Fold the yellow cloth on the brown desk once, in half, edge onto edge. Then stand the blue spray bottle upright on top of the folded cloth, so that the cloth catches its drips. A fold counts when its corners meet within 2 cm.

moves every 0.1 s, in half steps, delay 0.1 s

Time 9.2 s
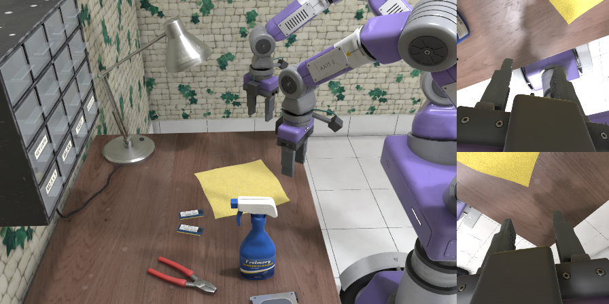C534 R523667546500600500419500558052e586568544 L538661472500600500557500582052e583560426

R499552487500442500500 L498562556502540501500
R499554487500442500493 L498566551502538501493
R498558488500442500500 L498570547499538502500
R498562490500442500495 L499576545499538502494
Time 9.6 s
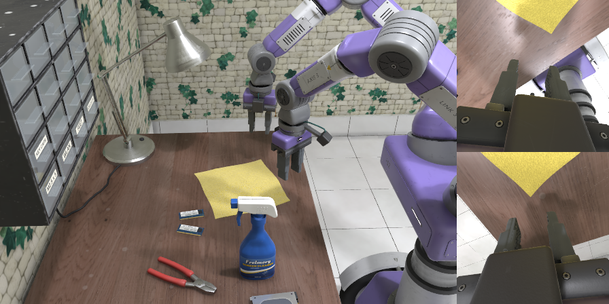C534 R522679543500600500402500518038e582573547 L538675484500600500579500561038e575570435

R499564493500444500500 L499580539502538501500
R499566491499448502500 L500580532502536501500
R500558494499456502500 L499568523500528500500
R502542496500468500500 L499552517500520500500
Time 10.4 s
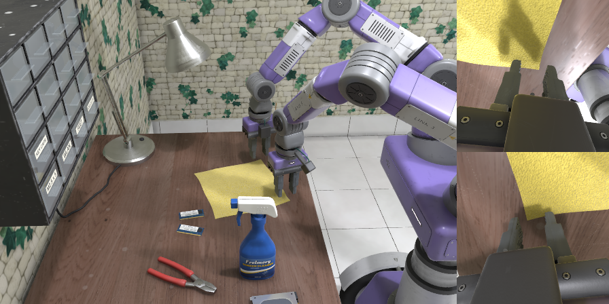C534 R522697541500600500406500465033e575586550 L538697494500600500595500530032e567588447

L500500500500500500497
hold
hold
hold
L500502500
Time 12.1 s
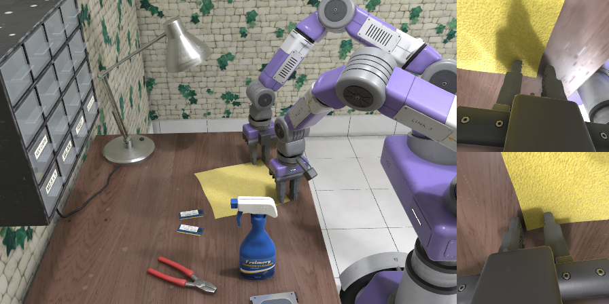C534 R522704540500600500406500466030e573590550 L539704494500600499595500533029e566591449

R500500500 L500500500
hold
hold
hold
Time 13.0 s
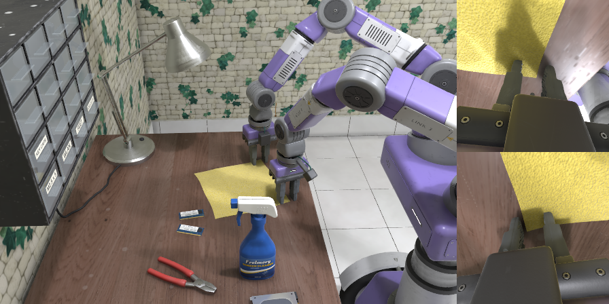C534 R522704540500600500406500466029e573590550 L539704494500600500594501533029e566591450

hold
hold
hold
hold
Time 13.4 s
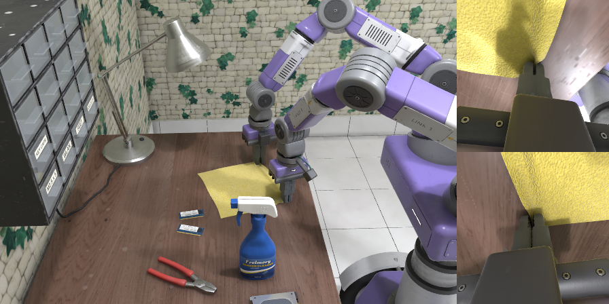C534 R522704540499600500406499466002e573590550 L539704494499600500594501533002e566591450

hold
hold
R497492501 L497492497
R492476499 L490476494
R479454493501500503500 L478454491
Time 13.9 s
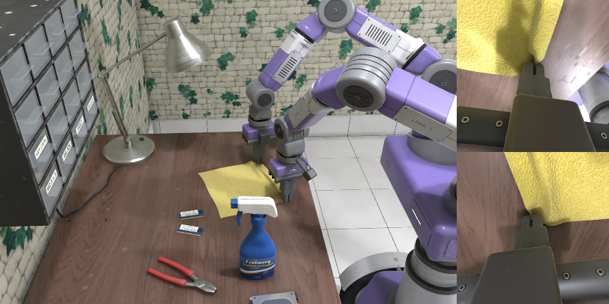C534 R522702540500600500406500466002e573590550 L538703494500600500595500533002e566591449

R470442490 L470442490501500503500
R459442485500502506500 L458442487500500506500
R449450483499502508500 L449452483501500509500
R442462482500502511500 L441462480502500512500
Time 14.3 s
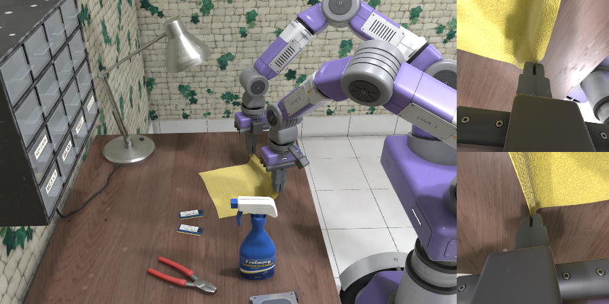C534 R514691538497600500406497467002e574585548 L531691491497600500594503533002e567586445

R441474480499502513500 L438472478501500513500
R450482484499502513500 L449482481500502511500
R465490490500502511500 L464490487501502509500
R483496495 L481496494
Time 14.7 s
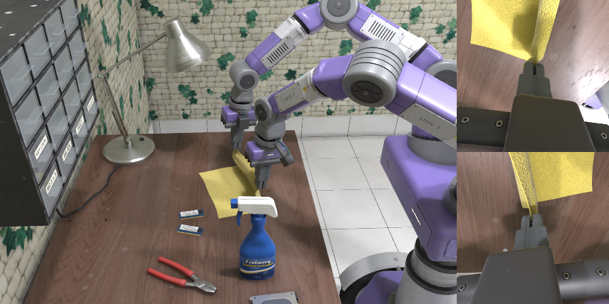C534 R503685534488599500406489468002e572586545 L519685487489599501594510532002e567584441

hold
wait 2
R500500500
L500500500
R496500498 L498500499
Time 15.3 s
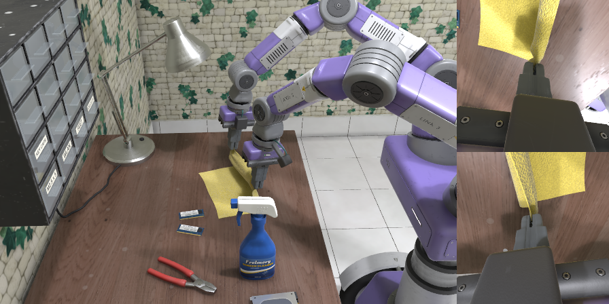C534 R501685534487599500406487468002e571586544 L517685487487599501594512532002e566584441

R485506494499500502500 L485504494500500504500
R472510488500500506500 L470510488500500506500
R458518482499500508500 L456518481501500507500
R448526478499500508500 L448526478501500507500
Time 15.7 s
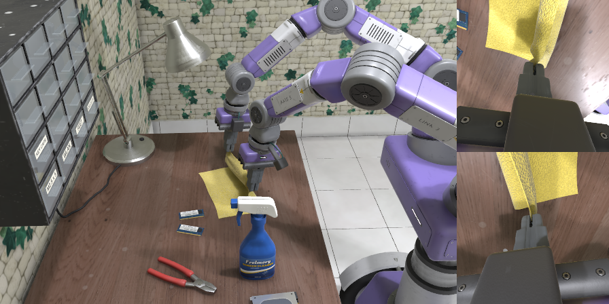C534 R497686532484599500406485468002e570588543 L513687485484599501594514532002e566585440

R448534478500500506500 L448532478501500507500
R455536483500500506500 L454536481500500506500
R464538487 L463538485500500506500
R470540488 L472540488
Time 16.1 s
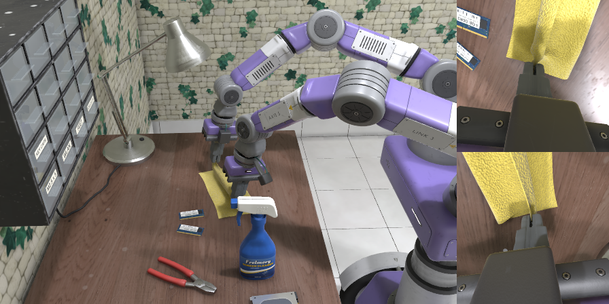C534 R487694528480598499407481469002e564598539 L502694481480598502593518532002e562593440

R478536491501500503500 L480536492
R484530496499500502524 L485528494500500500524
R494516500 L493516497
hold
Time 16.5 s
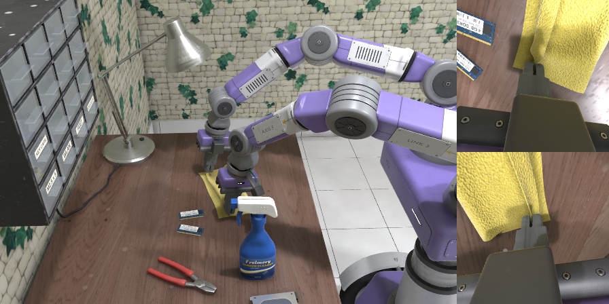C534 R482701527479598498407480469002e560607535 L498701479479598502593519532002e560601440

hold
R500500500
hold
hold
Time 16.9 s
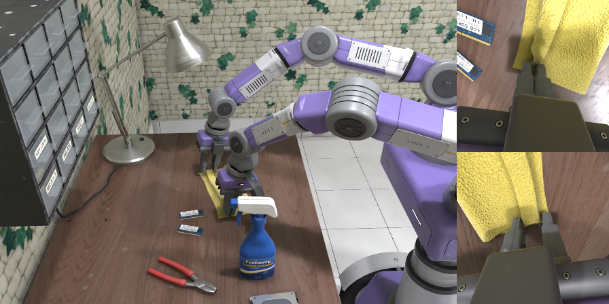C534 R482701527479598498407480469026e560608536 L498701479479598502593519532013e559602440

hold
R499500497 L498500499
R487500495 L486500496
R475500492501500503500 L475500492
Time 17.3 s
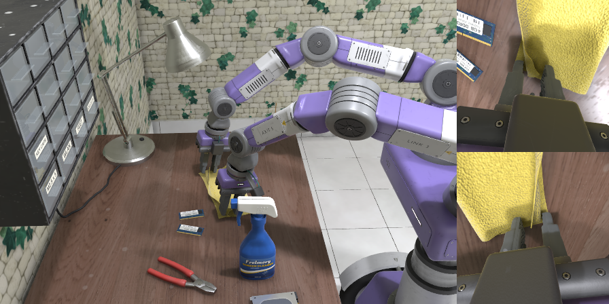C534 R482701526479598498407480469026e560608535 L498701479479598502593519532026e559602440

R470500490500500504500 L470500488
R468498489 L468500489
R470492490500500504500 L470494490
R474486489 L473488491
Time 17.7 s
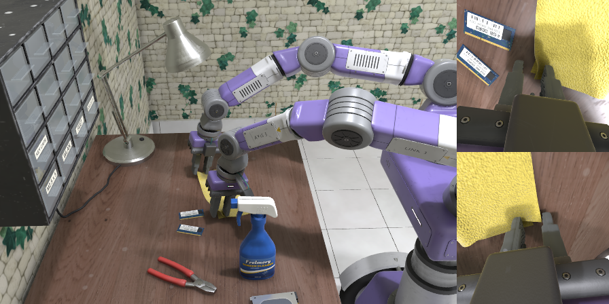C534 R475701524477597498408478468026e558613531 L491701477479598502593519532026e558607439

R481478494 L482478492
R490474498 L493474497
R496484498 L496482498
hold
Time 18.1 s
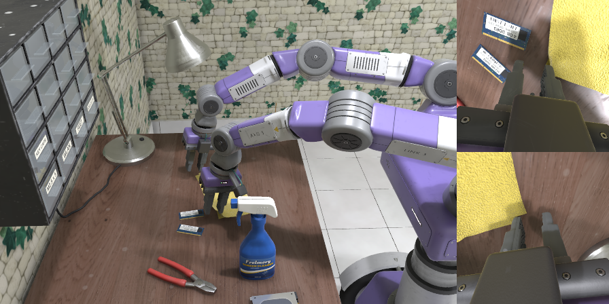C534 R472696523476597499408477468026e557615528 L488696476479598502593519532026e558608439

R500500500
hold
R503498497498500499503 L500496500500500500503
R513494484491502496500 L500480500500498500500
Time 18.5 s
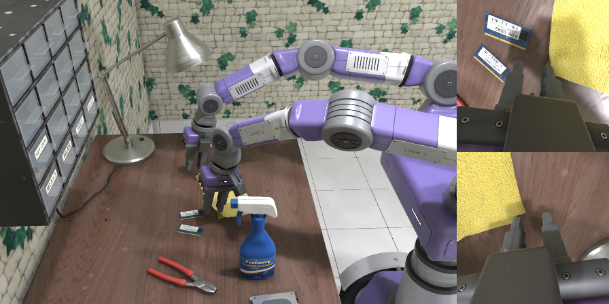C534 R472696523476597499408477468026e557614528 L488696476479598502593519532026e558608439

R525490465479504493509 L500460500500498500509
R543482444466506488500 L502434501498496499500
R559476427457508484515 L503412499498496499511
R566472415451508482500 L502400496499494497500
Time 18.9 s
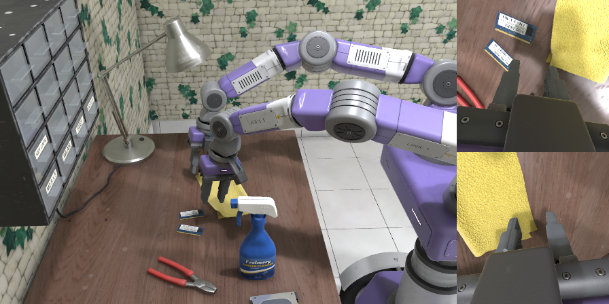C534 R479693514482596481406477476041e558610533 L488685476479598501592519534041e559602438

R566470409448508480509 L501398492499494497508
R566470404448508480500 L502396484498494499500
R566472404451508482510 L506396474498494499510
R563476405457508484500 L507398462499494497500
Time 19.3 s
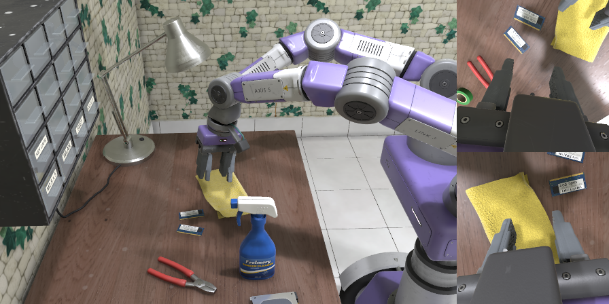C534 R493687493491584447402484490057e563607543 L488662473480598499591519538056e562591437

R556480408461506484510 L506404450499494497510
R550486412465506485500 L507412438499494497500
R544492415470504490510 L510418430497494497510
R541494417475504492500 L510422424
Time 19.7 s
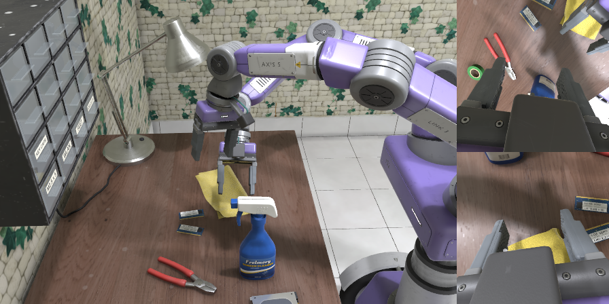C534 R506683471496565425400493499081e566611549 L490640460482598497589518542080e568578428

R537496422480504492509 L509426421498496499510
R535498428482504492500 L511430422498494499500
R533498431481502494504 L511434427498494499504
R526498448484502496500 L507450442
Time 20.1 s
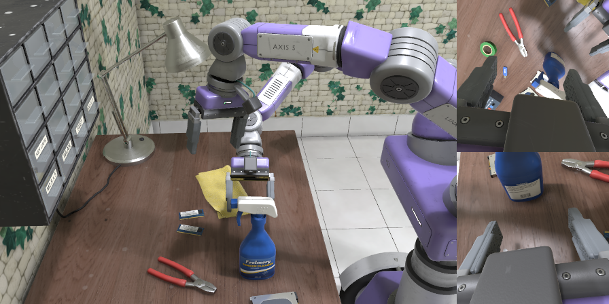C534 R512682457497555417400498502094e565615549 L492626445482598495588518545094e571572422

R517498464491502496500 L505466463499498497500
R508500482 L501484481
hold
L500500500
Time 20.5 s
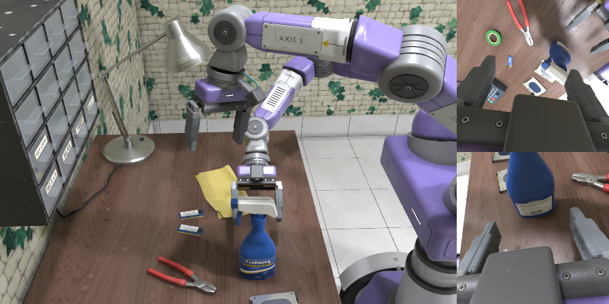C534 R515682450497550414400500503094e564619548 L492619437484599495587517546094e573570418

hold
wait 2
R500508485
R499518467
R496530446498498499500
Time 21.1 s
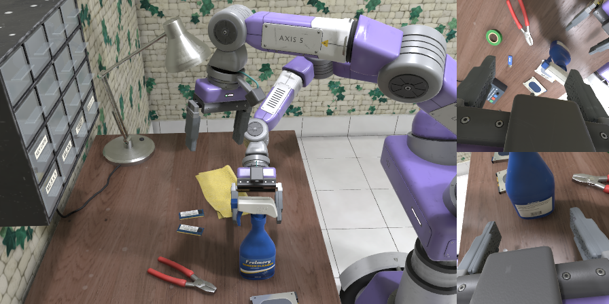C534 R515683448498550414400500503094e564619547 L492619438484598495587517546094e573570418

R496534438
R499526441500498500500
R500516448
R500510452
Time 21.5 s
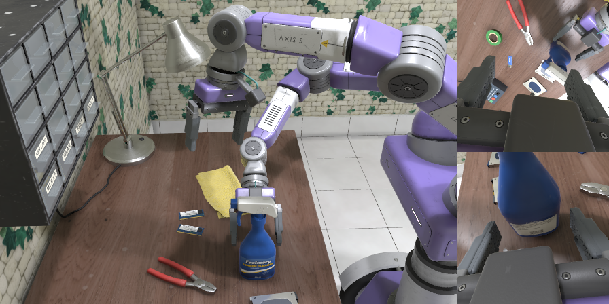C534 R514689434499550413400500501094e559626535 L492619438484598495587517546094e573570418

R500508454
R499508461
R500508468
R501504481
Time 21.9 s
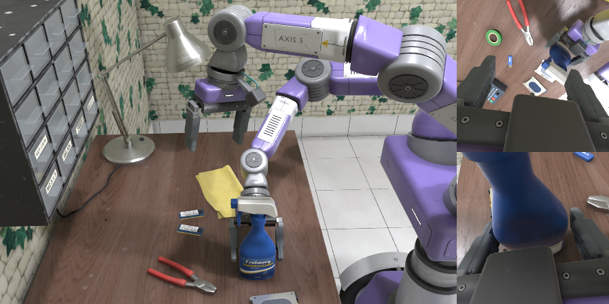C534 R514691426499550413400500501094e557628529 L492619438484598495587517546094e573570418

hold
hold
R500500500500500500494
hold
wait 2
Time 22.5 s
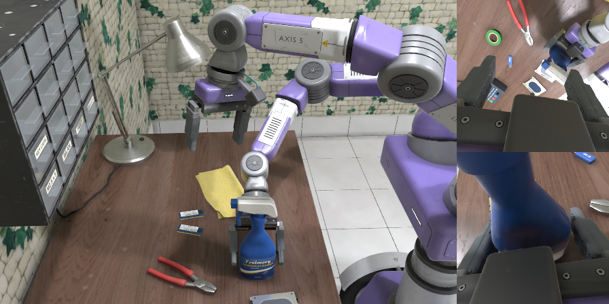C534 R514691424499550413400500501094e557628528 L492619438484598495587517546094e573570418

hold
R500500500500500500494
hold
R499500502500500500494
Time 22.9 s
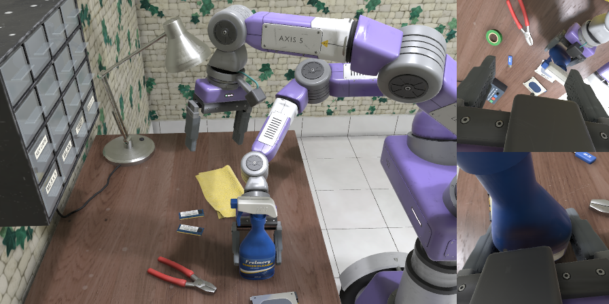C534 R514691424499550413400500501084e557628528 L492619438484598495587517546094e573570418

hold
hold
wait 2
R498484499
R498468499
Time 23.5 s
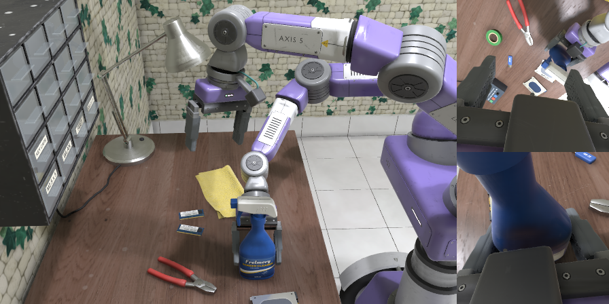C534 R514691424499550413400500501084e557628528 L492619438484598495587517546094e573570418

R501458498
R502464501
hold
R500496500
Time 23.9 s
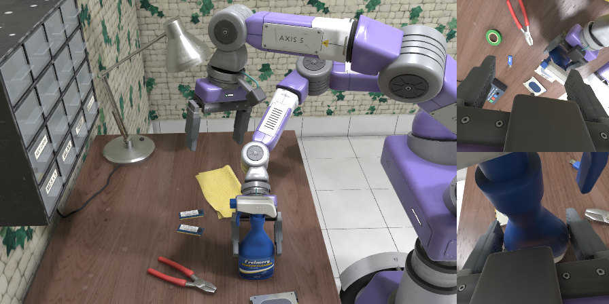C534 R514684424499550413400500501084e556622529 L492619438484598495587517546094e573570418

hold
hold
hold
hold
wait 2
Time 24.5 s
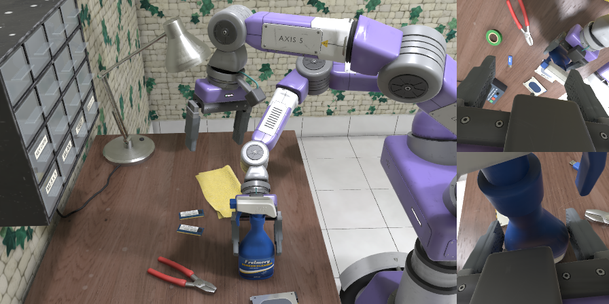C534 R514684424499550413400500501084e556623529 L492619438484598495587517546094e573570418

R500500500500500500515
hold
hold
hold
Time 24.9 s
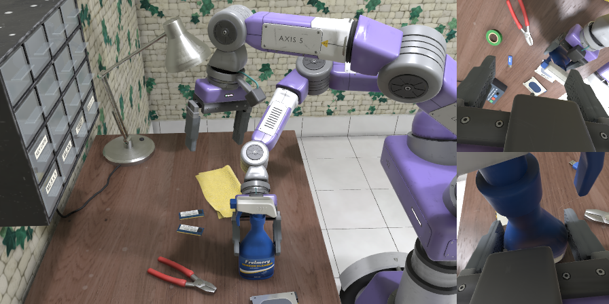C534 R514684424499550413400500501093e556623529 L492619438484598495587517546094e573570418

hold
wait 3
R501516498
R499532497
R496538498500502500500
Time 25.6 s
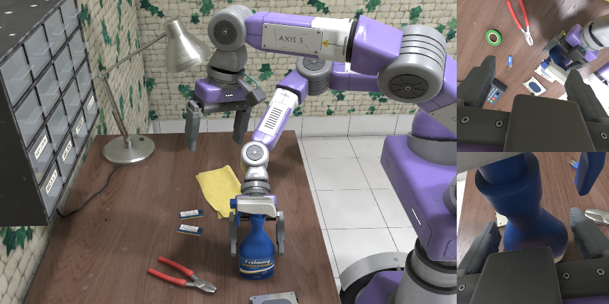C534 R514685424499550413400500501094e556623528 L492619438484598495587517546094e573570418

R496532498
R501520498
hold
hold
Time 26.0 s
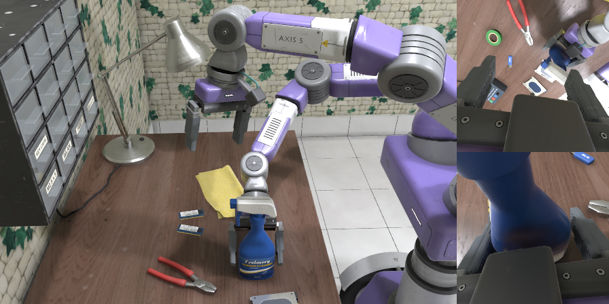C534 R514692424498550413400500502094e556629527 L492619438484598495587517546094e573570418

R500500500502500501494
hold
R500500500500500500500
hold
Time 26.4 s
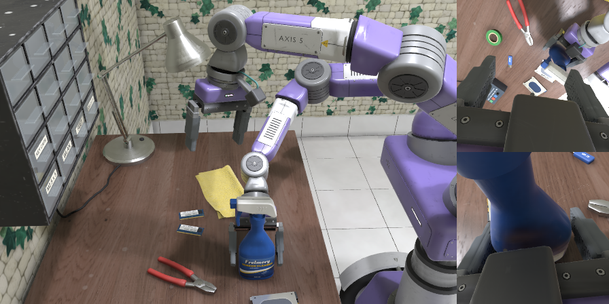C534 R514692424498550414400500502094e556628527 L492619438484598495587517546094e573570418

R500500500500500500494
hold
R498498499500500500494
hold
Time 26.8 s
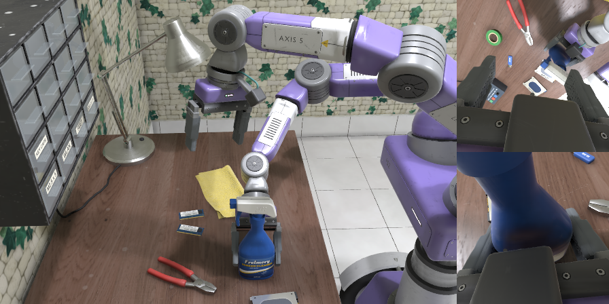C534 R514692424498550414400500502084e556628527 L492619438484598495587517546094e573570418

hold
hold
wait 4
R500482500
R500466500
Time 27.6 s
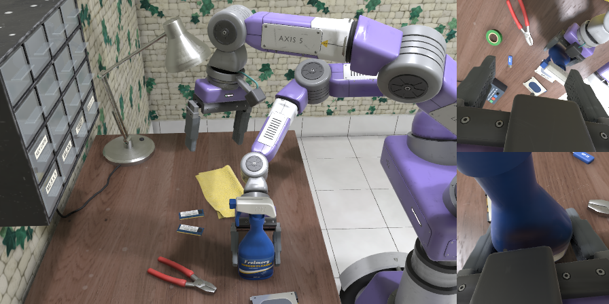C534 R513692424498550414400500502084e556628527 L492619438484598495587517546094e573570418

R500460500
R502464501
R499476502
R500490500
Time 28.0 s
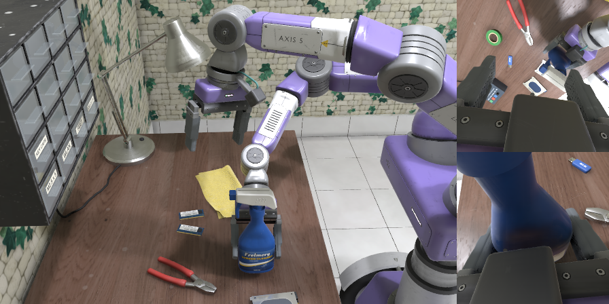C534 R513684424498550414400500502084e556622528 L492619438484598495587517546094e573570418

hold
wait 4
R501500503
hold
hold
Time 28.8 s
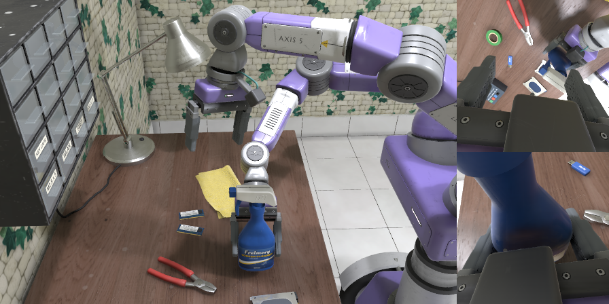C534 R514684424498550414400500502084e556622528 L492619438484598495587517546094e573570418

hold
R495494513500508500500
R490492530500516500500
R481492551500524500500
R478490562498530499500
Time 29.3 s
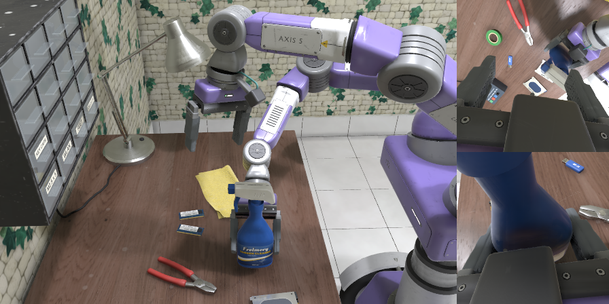C534 R512684427493550414400500508084e557621531 L492619437484599495587517546094e573570418

R474490572498534499500
R474490574500536500500
R474492574500536500500
R473494575500536500500
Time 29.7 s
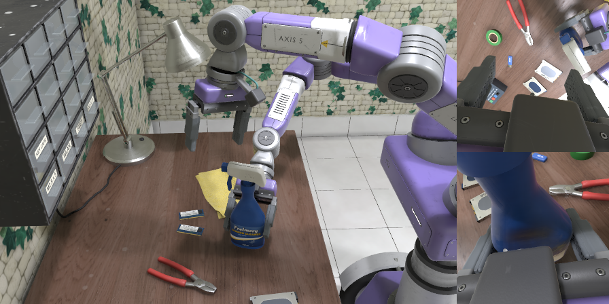C534 R507682444469550419407500536084e564616546 L492619438484599495587517546094e573570418

R475496576500536500500
R475496576500536500500
R475498576500536500500
R474500578500538500500
